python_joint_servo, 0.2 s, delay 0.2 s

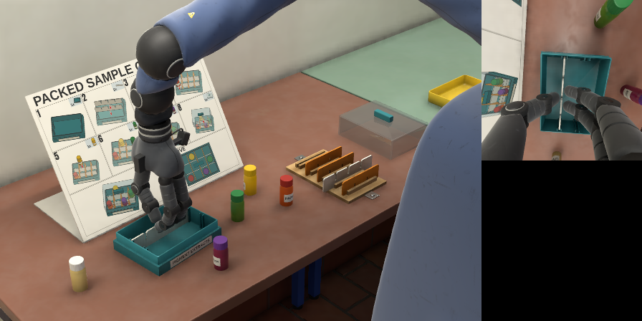R joints 116 -11 -113 91 -61 23 -6, 642 311 53, 1 1 -100, -94 -34 -1, 6, tips 0 -15 176, 15 14 178, -15 14 178. Torso joints 550. Camera -566 768 916, 77 -40 -50, -47 -88 -2
arm.servo_j([2.016, -0.195, -1.973, 1.593, -1.062, 0.407, -0.110])
arm.gripper.move(0.006)
arm.move_thumb(0.000, -0.015, 0.176)
arm.move_index(0.015, 0.014, 0.178)
arm.move_middle(-0.015, 0.014, 0.178)
torso.move(0.550)

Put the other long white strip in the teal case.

arm.servo_j([2.077, -0.074, -1.951, 1.721, -1.080, 0.420, -0.094])
arm.gripper.move(0.007)
